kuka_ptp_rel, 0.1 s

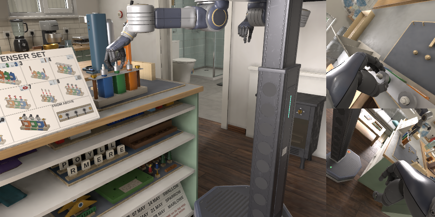R joints 101 88 -74 88 126 -112 -93, 270 -439 1094, 0 0 -100, -4 100 0, 18, tips 15 24 124, 15 70 126, 7 43 74, -10 40 66, -21 39 59. L joints 71 91 -89 106 55 -98 99, 454 408 1039, -1 0 -100, -39 -92 0, 25, tips 15 -26 124, 24 -66 125, 6 -66 125, -10 -40 63, -21 -39 57. Torso joints 618. Base. Camera -574 1143 1247, 67 -67 -32, -71 -70 -3

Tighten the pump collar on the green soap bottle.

R: PTP_REL {A1 -0.07, A2 -0.01, A3 -0.03, A4 -0.09, A5 -0.03, A6 0.00, A7 -0.03}
R: GRIP(18.0)
L: PTP_REL {A1 4.34, A2 -0.93, A3 0.52, A4 1.43, A5 0.74, A6 7.71, A7 -11.95}
L: GRIP(10.2)
L: SET_thumb({thumb_x -0.6, thumb_y 2.0, thumb_z 0.7})
L: SET_middle({middle_x 0.3, middle_y -1.1, middle_z 0.3})
